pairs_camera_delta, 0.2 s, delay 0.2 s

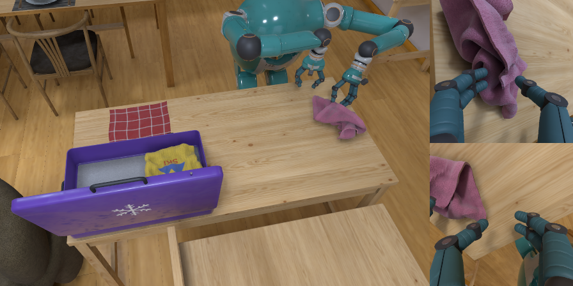R 405 -260 1458, -2 61 79, -95 -25 17, 42, tips 0 -30 145, 12 29 147, -12 29 147. L 541 -184 1448, -37 86 35, -88 -21 -43, 44, tips 0 31 146, 12 -30 146, -12 -30 147. Base. Camera 1097, 1 -61 -79

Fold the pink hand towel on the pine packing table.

R: position x=+0 y=+0 z=+0 grip=+1 thumb thumb_x=+0 thumb_y=+0 thumb_z=+0 index index_x=+0 index_y=+0 index_z=+0 middle middle_x=+0 middle_y=+0 middle_z=+0 | L: position x=-10 y=+3 z=+5 grip=-16 thumb thumb_x=+0 thumb_y=-9 thumb_z=+0 index index_x=+0 index_y=+8 index_z=+0 middle middle_x=+0 middle_y=+9 middle_z=+0 | base forward=+0 left=+0 turn_left=+0.0
